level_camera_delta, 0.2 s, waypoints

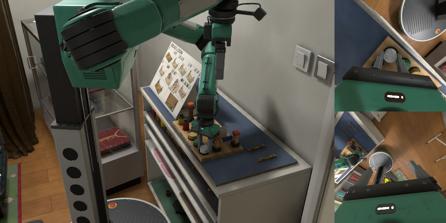R 132 353 875, 0 100 0, -14 0 -99, 110. L 138 857 1213, 0 100 0, -79 0 62, 36. Base. Camera 911, -1 49 87, 100 2 0

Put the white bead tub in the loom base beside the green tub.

R500500500500500500500 L500504500500500500497 B500500500
